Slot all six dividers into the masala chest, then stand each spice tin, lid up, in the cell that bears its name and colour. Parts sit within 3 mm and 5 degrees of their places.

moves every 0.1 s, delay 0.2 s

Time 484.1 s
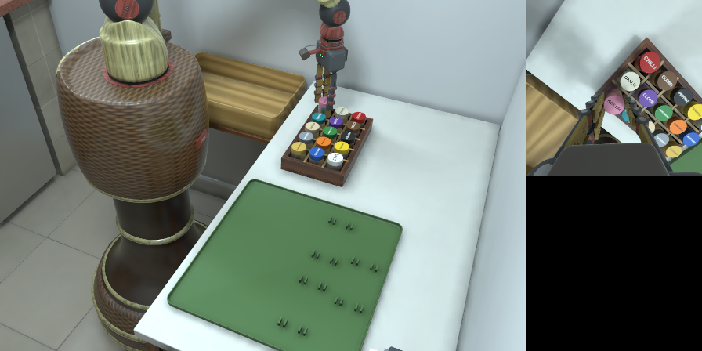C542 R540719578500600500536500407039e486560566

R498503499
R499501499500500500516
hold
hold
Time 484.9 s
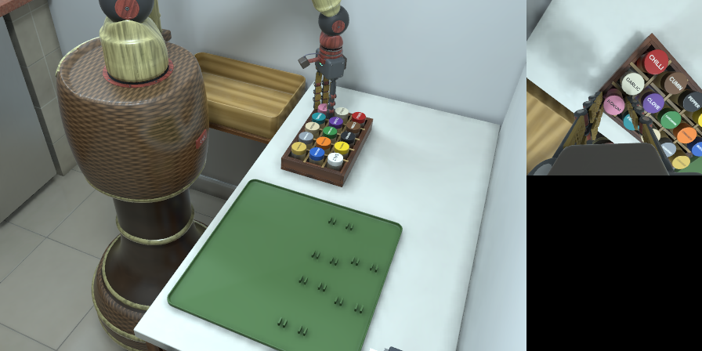C542 R540724578500600500536500407051e488564566

hold
R499491500
R499482500500500500540
R499470499500500500540
R498462497500500500540
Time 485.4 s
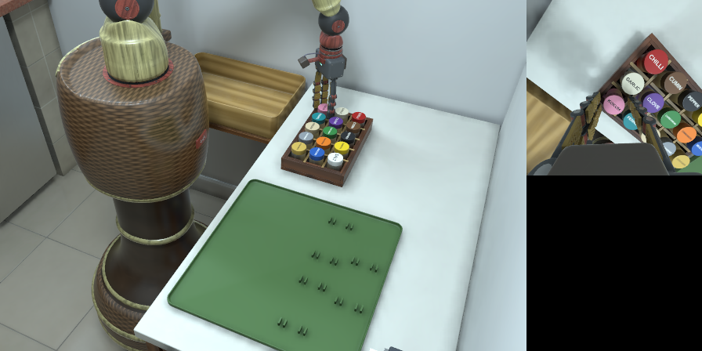C542 R540723578500600500536500407055e488563566

R501454490500500500540
R502452481500500500540
R505457469500500500540
R507465460500500501540
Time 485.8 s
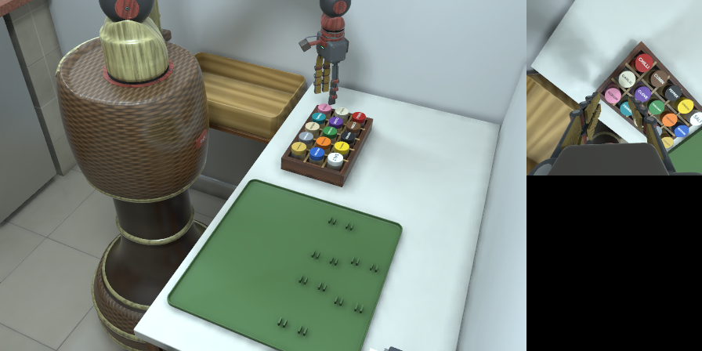C542 R540708577500600500536500407061e480553563

R508472456500500501540
R508477457500500501540
R506483465499500500538
R503489476
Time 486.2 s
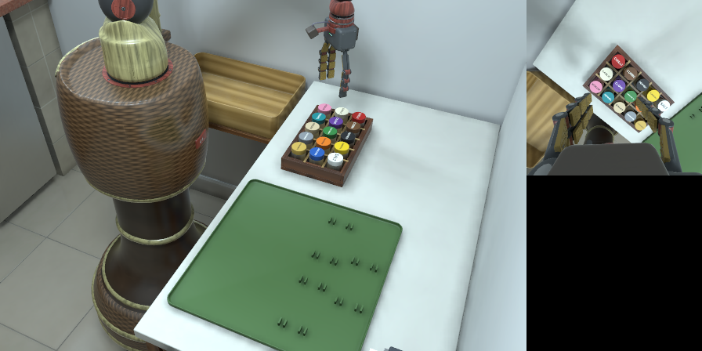C542 R543693561500600501536501407094e474544554

R500494489
R499497497
hold
hold
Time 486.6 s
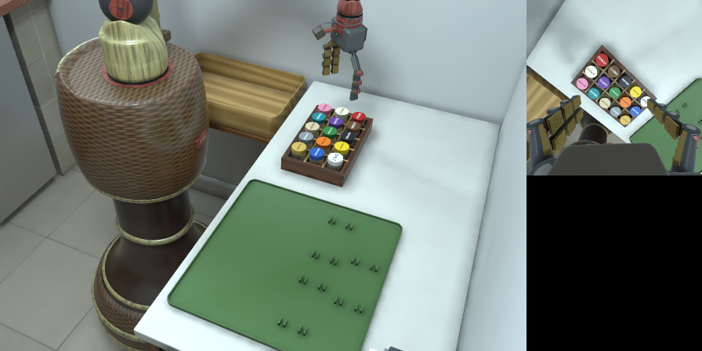C542 R546688551500600500536500407129e472543549

hold
hold
R498498499
hold
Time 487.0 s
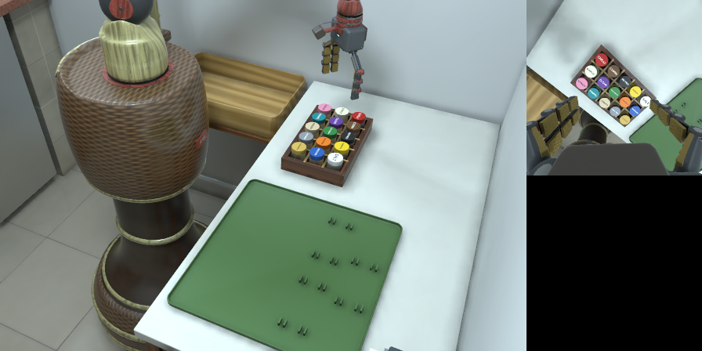C542 R546688551500600500536500407132e472543549

hold
hold
hold
hold
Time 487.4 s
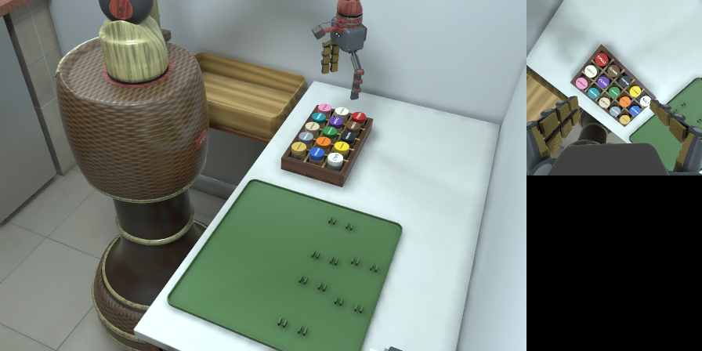C542 R546688551500600500536500407132e472543549

hold
hold
hold
hold
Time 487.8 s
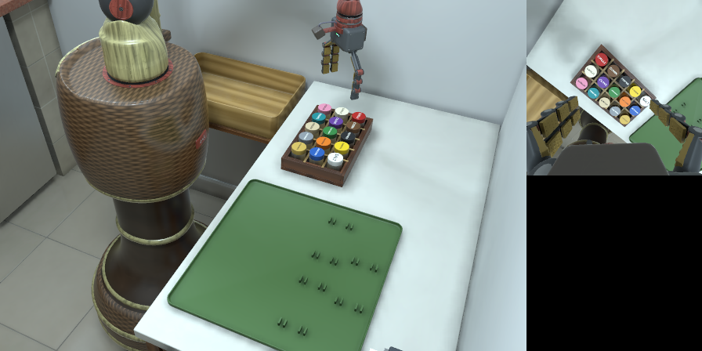C542 R546688551500600500536500407132e472543549

done
